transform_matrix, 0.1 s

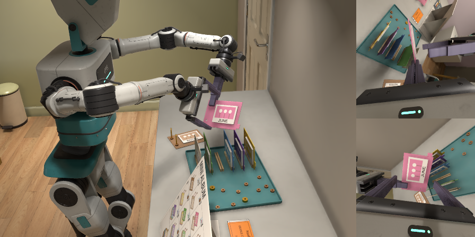R 548 -47 1069, 46 57 -68, -24 -66 -71, 128. L 550 28 1057, -24 -66 -71, -46 -57 68, 1. Base. Camera 592 -1345 1761, -12 87 -49, 99 10 -6
right matrix: 0.854 -0.240 0.463 0.548 -0.493 -0.658 0.569 -0.047 0.168 -0.714 -0.680 1.069; gripper: 0.128
left matrix: 0.853 -0.464 -0.237 0.550 -0.492 -0.568 -0.659 0.028 0.172 0.679 -0.714 1.057; gripper: 0.001
base: 0.000 0.000 0.000

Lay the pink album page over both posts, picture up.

right matrix: 0.853 -0.232 0.468 0.551 -0.492 -0.657 0.571 -0.044 0.175 -0.717 -0.674 1.067
left matrix: 0.853 -0.465 -0.237 0.549 -0.493 -0.568 -0.659 0.028 0.173 0.679 -0.714 1.057; gripper: 0.000
